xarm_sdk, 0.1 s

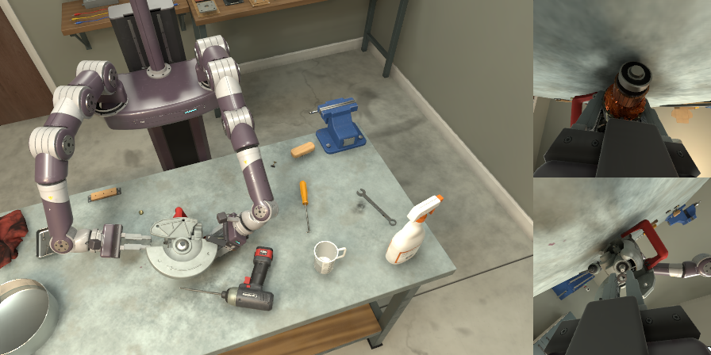R 552 -158 994, 19 94 -29, -86 30 41, 17. L 591 23 934, -7 -78 -62, 98 -18 11, 62. Base. Camera 1210 42 2007, -60 16 -78, 30 95 -3
right.set_servo_cartesian([551.9, -158.5, 994.1, 124.9, 59.9, -160.6])
right.set_gripper_position(152)
left.set_servo_cartesian([590.5, 23.4, 933.8, 169.9, 50.7, 71.9])
left.set_gripper_position(557)
base.move(0.0, 0.0, 0.0)

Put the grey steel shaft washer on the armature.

right.set_servo_cartesian([553.8, -152.7, 992.1, 124.7, 59.8, -160.9])
right.set_gripper_position(108)
left.set_servo_cartesian([589.4, 21.3, 929.7, 170.3, 51.0, 72.4])
left.set_gripper_position(466)
